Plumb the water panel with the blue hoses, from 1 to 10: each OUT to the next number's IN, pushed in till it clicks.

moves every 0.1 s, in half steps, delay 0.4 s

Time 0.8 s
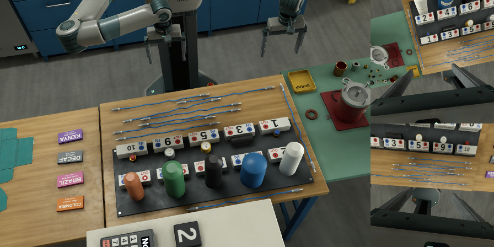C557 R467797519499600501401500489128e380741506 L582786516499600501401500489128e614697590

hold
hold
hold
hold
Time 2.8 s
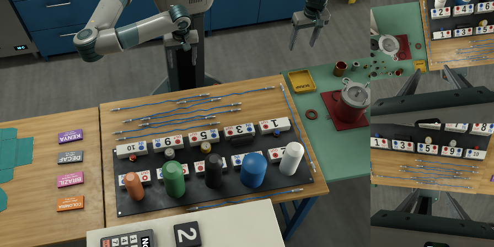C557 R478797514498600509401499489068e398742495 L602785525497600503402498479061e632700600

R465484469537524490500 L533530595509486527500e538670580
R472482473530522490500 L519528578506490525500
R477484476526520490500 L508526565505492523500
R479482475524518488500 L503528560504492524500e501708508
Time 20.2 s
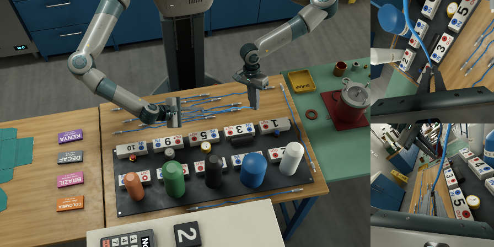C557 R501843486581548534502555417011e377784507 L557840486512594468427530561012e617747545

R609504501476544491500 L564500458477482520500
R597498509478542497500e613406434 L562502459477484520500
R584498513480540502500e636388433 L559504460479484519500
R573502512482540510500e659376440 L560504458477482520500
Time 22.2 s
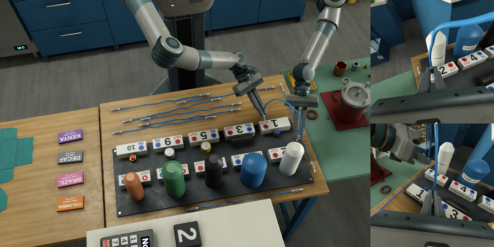C557 R567848483545564438419500441005e465762501 L600848453493564424400500510012e636771576

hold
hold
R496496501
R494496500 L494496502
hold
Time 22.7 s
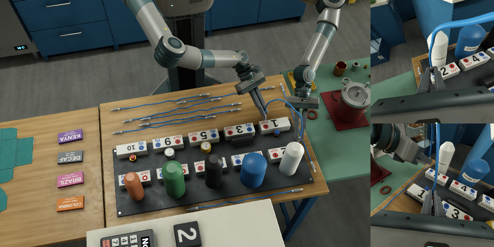C557 R568848484544565437418500443005e467763503 L600848452493564423400500509012e636772576

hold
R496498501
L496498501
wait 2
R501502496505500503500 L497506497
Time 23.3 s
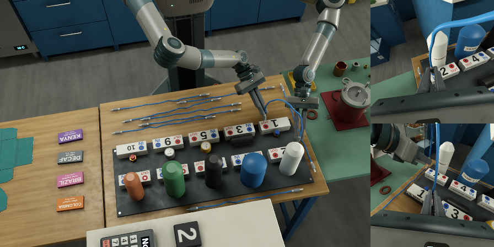C557 R567848484544565437418500443005e467763502 L600848452493564423400500509012e636772576

R505504490509500508500 L496514489
R510508484514500510500 L496522482
R513508483516500512500 L497526478
R513508483516500510500 L496524480
R512506486515500508500 L494522483
R510504491513500506500 L496516489
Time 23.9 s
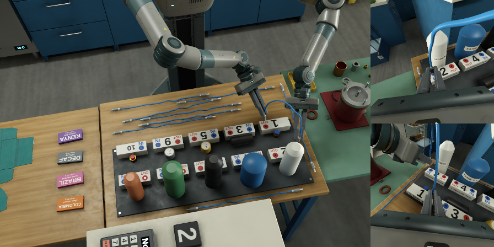C557 R568848483543566439418500443005e467763502 L599849451493564423400500509012e635772575

R506502494 L495512491
R503500497505500503500 L496506495
R500498500
Re505496503
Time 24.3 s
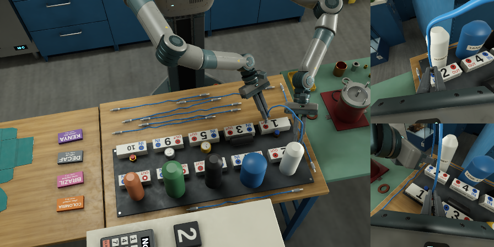C557 R570850480538574444418500443005e469761503 L599854447493564423400500509012e633775571

hold
hold
hold
hold
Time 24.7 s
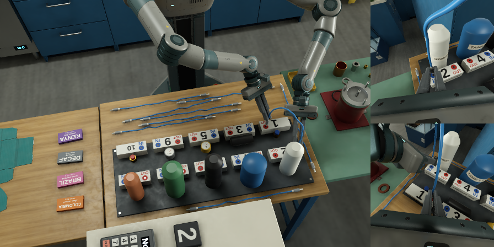C557 R571851479537577448418501443005e470761504 L599856446493564423400500509012e632776570

R496500501 L499504503502500499500
R494504502498500501500 L499512503
R494508502 L497516503
R494512502 L497518503e492506488
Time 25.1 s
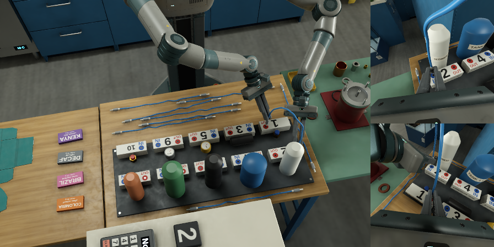C557 R571851479537577448418501443005e471760504 L599856446493564423400500509012e632777570

R496518501 L497520503
R497520503e501532504 L497522503502500499500
R497516503e494530502 L499518503
hold
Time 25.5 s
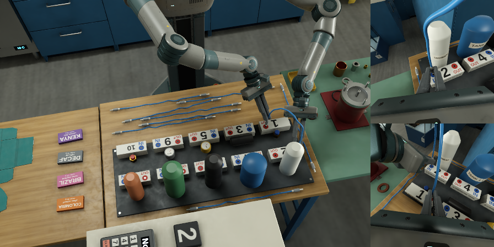C557 R571852479537577447418500443005e471761504 L599858446493565424400500509012e632777570

hold
R498502501
hold
hold
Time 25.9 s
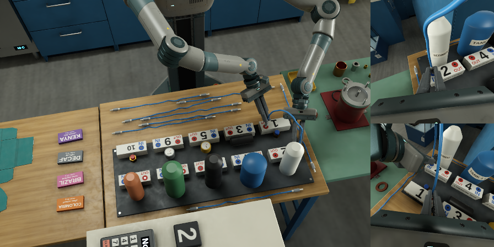C557 R571854479537577447418500443005e470764504 L599860446493565424400500509012e631778569

hold
R500506500 L499508503
R500508500 L499512503
R500512500503500501500 L499516503
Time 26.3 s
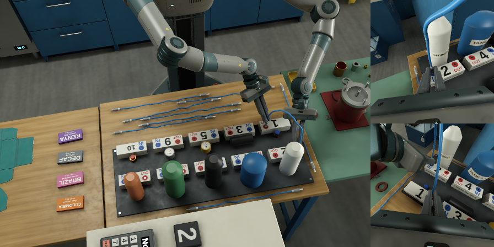C557 R571855479537576447418500443005e470765504 L599861446493565424400500509012e631778568

R500514500 L499518504
L499518504504500501500
R498514501
hold
hold
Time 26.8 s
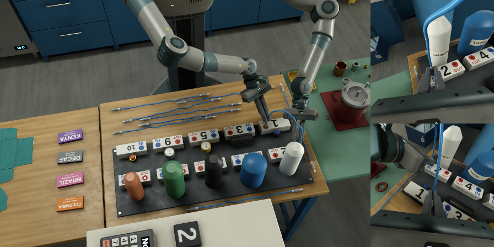C557 R571855479537576447418500443005e470766504 L599861446493564424400500509012e631779568

hold
hold
hold
hold
